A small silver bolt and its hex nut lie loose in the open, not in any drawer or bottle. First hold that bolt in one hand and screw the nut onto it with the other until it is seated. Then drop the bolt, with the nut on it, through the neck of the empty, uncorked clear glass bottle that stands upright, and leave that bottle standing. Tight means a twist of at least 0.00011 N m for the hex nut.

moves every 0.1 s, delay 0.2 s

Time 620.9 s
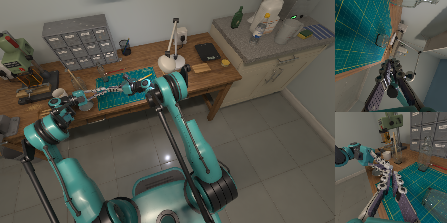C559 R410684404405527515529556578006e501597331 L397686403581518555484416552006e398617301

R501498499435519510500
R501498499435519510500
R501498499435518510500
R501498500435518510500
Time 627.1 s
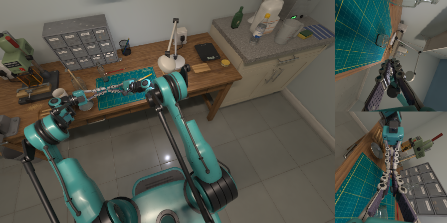C559 R410685404405528515489425565006e501598332 L397686403581518555484416552006e398617301

R501498499440517509500
R501498499436518510500
R501498499435519510500
R501498499434519510500
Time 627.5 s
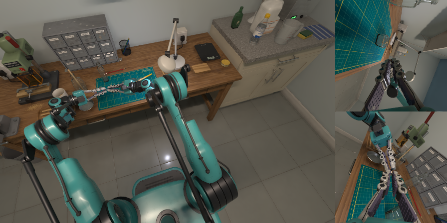C559 R410685404405527515506471595006e501598332 L397686403581518555484416552006e398617301

R501498500434519510500
R501498500435519510500
R501498500435519510500
R501498500435518510500
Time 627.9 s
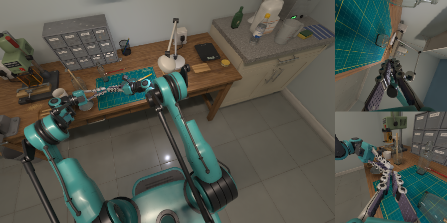C559 R410685404405527515525537589006e501598332 L397686403581518555484416552006e398617301

R501498499434518510500
R501498499434518510500
R501498499434519509500
R501498500435519509500
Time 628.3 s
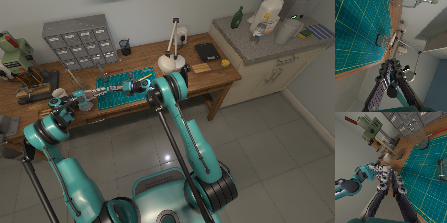C559 R410685404405527515530593522006e501598332 L397686403581518555484416552006e398617301

R501498500435519510500
R501498500435519510500
R501498500435519510500
R501498499434519510500
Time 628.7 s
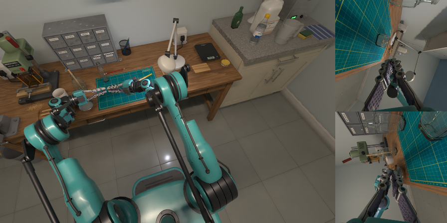C559 R410684404405527515515583446006e501598332 L397686403581518555484416552007e398617301

R501498499434519510500
R501498499435519510500
R501498499435519510500
R501498499435519510500
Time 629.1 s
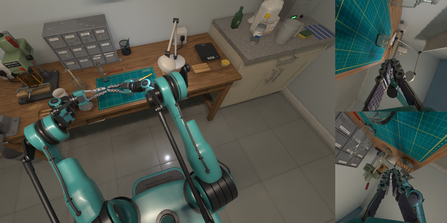C559 R410684404405527515494531405006e501598332 L397686403581518555484416552006e398617301

R501498499434519510500
R501498500434518510500
R501498500435518510500
R501498500446515508500
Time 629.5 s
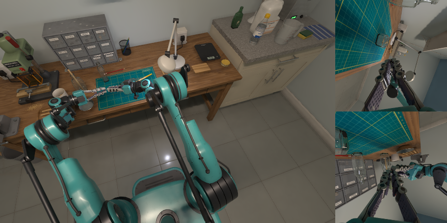C559 R410684404405527515473456414006e501598331 L397686403581518555484416552006e398617301

R501498499466510505500
hold
hold
hold
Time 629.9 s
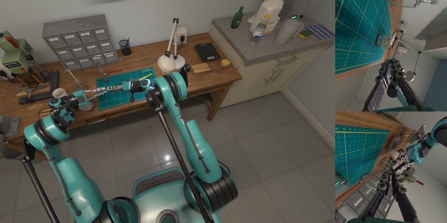C559 R410684405405528515469411466006e501598332 L397686403581518555484416552006e398617301

hold
R501498499500500500510
R501498499500500500507
hold
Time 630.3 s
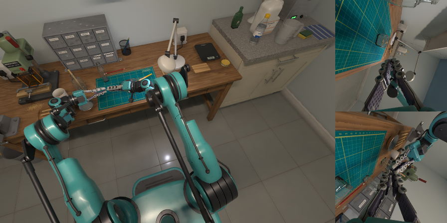C559 R410684404405528515469411468008e501598332 L397686403581518555484416552006e398617301

hold
R501498500504499500500
R501498500522494497500
R501498500542488494500
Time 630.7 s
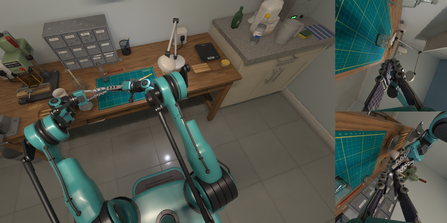C559 R410684404405528515469411468013e501597331 L397686403581518555484416552006e398617301

R502498499557484492500
R502498499563482491500
R501499499565481491500
R501499500565481490500
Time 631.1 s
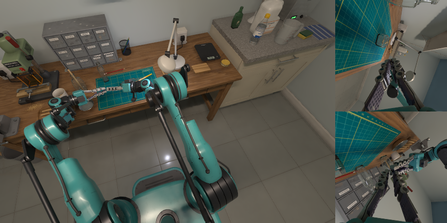C559 R410684404405527515472446421013e501597331 L397686403581518555484416552006e398617301

R501498500565481490500
R501498500566481490500
R501498499566481491500
R501498499566481491500
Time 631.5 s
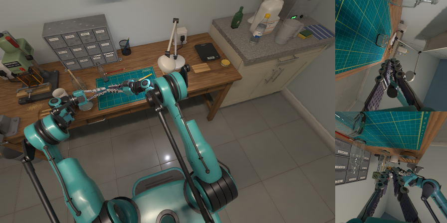C559 R410685404405528515487510401013e501598331 L397686403581518555484416552006e398617301

R501498499565481491500
R501498500565481490500
R501498500565481490500
R501498500566481490500
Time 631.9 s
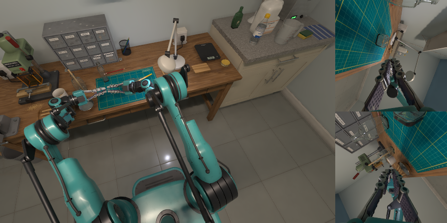C559 R410684404405527515512576436013e501598332 L397686403581518555484416552006e398617301

R501498499566481491500
R501498499566481491500
R501498499565482491500
R502498499565482490500
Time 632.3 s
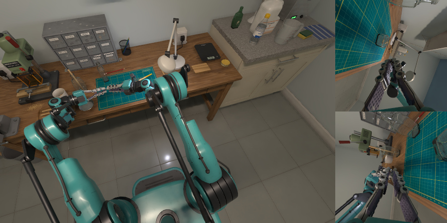C559 R410684404405527515530593520013e501598332 L397686403581518555484416552006e398617301

R501498499566481490500
R501498499566481490500
R501498500566481491500
R501499500565481491500
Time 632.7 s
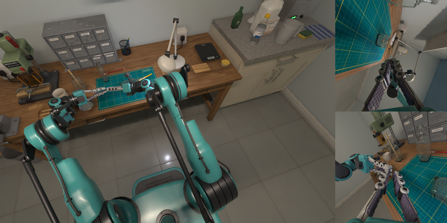C559 R410684404405528515527547584013e501598332 L397686403581518555484416552006e398617301

R501499500565481491500
R501498499566482490500
R501498499566482490500
R501498499562483491500
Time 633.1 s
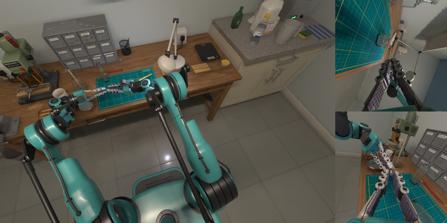C559 R410685405405527515507473596013e501598332 L397686403581518555484416552006e398617301

R501498499544487494500
R502498500524493497500
hold
R501498500502499500487
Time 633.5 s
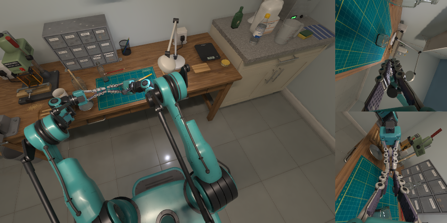C559 R410685404405527515490427568013e501598332 L397686403581518555484416552006e398617301

R501498499500500500500
R501498499500500500500
hold
hold
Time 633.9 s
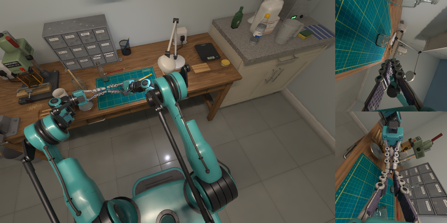C559 R410685405405527515488425565009e501598332 L397686403581518555484416552007e398617301

hold
R501498499497501501500
R501498499479506503500
R501498499458512506500
R501498499443516508500
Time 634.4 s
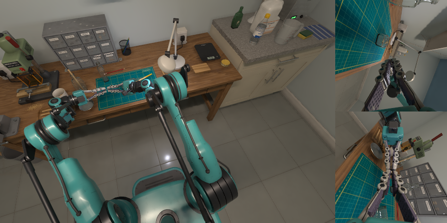C559 R410684404405527515489426566006e501598332 L397686403581518555484416552006e398617301

R501498499437518510500
R501498500435518510500
R501498500435519510500
R501498500435518510500
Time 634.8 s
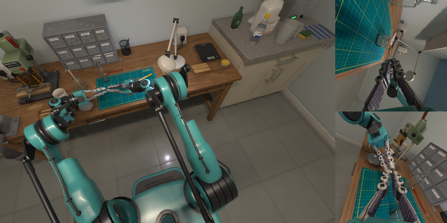C559 R410685404405527515507471595006e501598332 L397686403581518555484416552006e398617301

R501498499435519510500
R501498499434519510500
R501498499434519510500
R501498499435518510500
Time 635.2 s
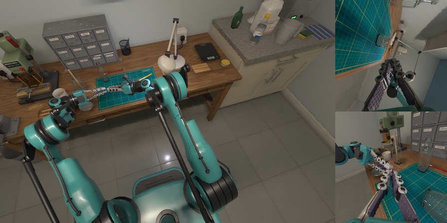C559 R410685405405527515528554579006e501598332 L397686403581518555484416552006e398617301

R501498499435518510500
R501498500435518510500
R501498500434519510500
R501498500434519510500
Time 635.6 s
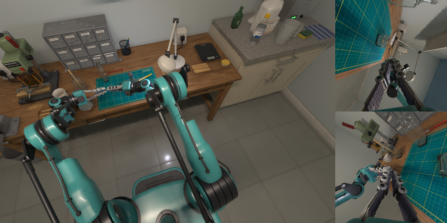C559 R410685404405527515529595513006e501598332 L397686403581518555484416552006e398617301

R501498499434519510500
R501498499435519510500
R501498499435519510500
R501498499435519510500
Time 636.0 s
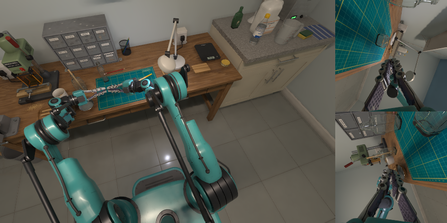C559 R410685405405528515513577438006e501598332 L397686403581518555484416552006e398617301

R501498499435519510500
R501498500435519510500
R501498500434519510500
R501498500434519510500
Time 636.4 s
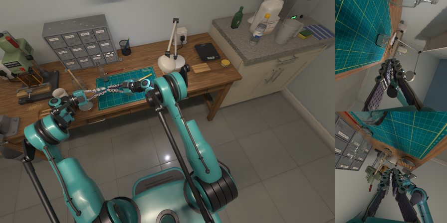C559 R410685404405528515488512402006e501598331 L397686403581518555484416552006e398617301

R502498499435519510500
R502498499435519510500
R501498499438518510500
R501498499456513507500
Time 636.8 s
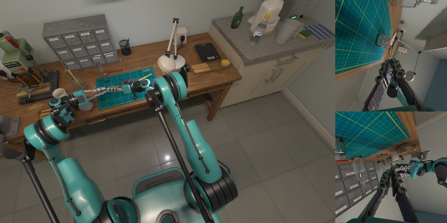C559 R410685405405528515471440426006e501598332 L397686403581518555484416552006e398617301

R501498500476507504500
hold
hold
hold
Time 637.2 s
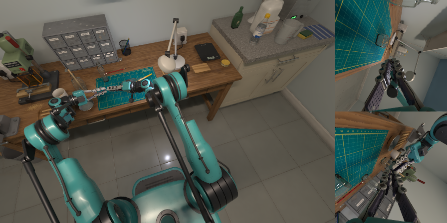C559 R410685404405527515469411467006e501598332 L397686403581518555484416552006e398617301

hold
R501498499500500500510
R501498499500500500507
hold
hold
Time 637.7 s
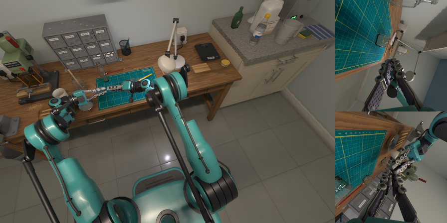C559 R410685405405527515469411468006e501598332 L397686403581518555484416552006e398617301

R501498499512496498500
R501498499532491495500
R501498500551485493500
R501499500561483491500
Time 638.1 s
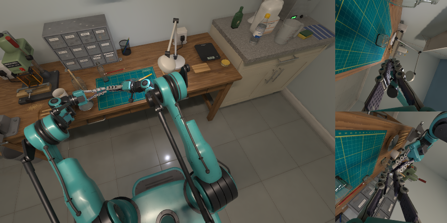C559 R410684404405527515469412465013e501598332 L397686403581518555484416552006e398617301

R502499500564482491500
R502498499565481491500
R501498499565481490500
R501498499566481490500
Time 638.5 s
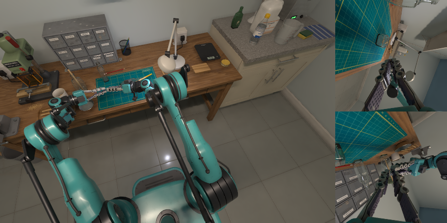C559 R410685405405527515475463411013e501598332 L397686403581518555484416552006e398617301

R501498499566481490500
R501498499566481491500
R501498500565481491500
R501498500565481491500
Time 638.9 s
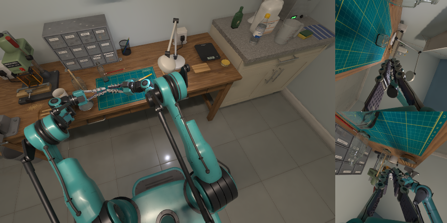C559 R410685404405528515493530405013e501598332 L397686403581518555484416552006e398617301

R501498500565481490500
R501498499566481490500
R501498499566481490500
R501498499566481491500
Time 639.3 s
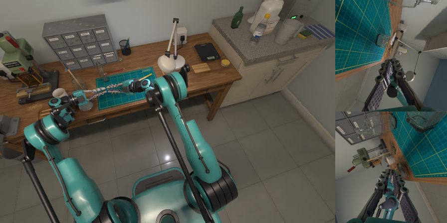C559 R410685405405527515517586453013e501598332 L397686403581518555484416552006e398617301

R501498499565482491500
R501498500565482491500
R501498499566482490500
R501498499566481490500
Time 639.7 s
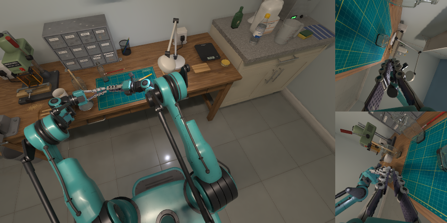C559 R410684404405527515531590530013e501598332 L397686403581518555484416552006e398617301

R501499499566481490500
R501499500565481490500
R502498500565481490500
R502498500566481491500
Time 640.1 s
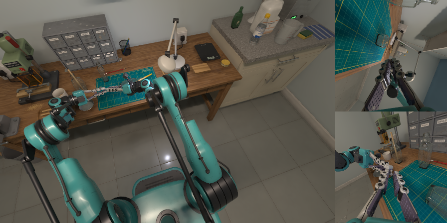C559 R409685404405527515523530593013e501598332 L397686403581518555484416552006e398617301

R501498499566481491500
R501498499566481491500
R501498499554485492500
R501498499534491495500
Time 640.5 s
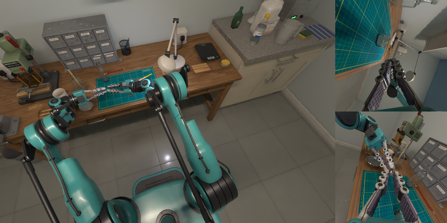C559 R410685405405527515504463593013e501598332 L397686403581518555484416552006e398617301

hold
hold
R501498500501500500487
hold
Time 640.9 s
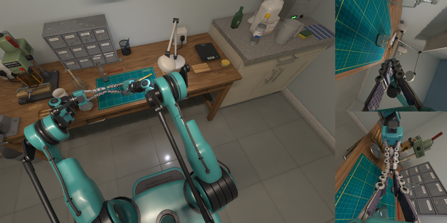C559 R410685404405527515489424565013e501598332 L397686403581518555484416552006e398617301

hold
hold
R501498499488503502500
R501498499468509505500
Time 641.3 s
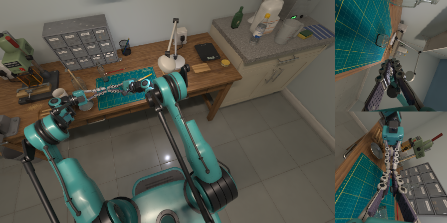C559 R410685405405527515489424564006e501598331 L397686403581518555484416552007e398617301

R501498499450514508500
R501498499440517509500
R501498500436518510500
R501498500435518510500
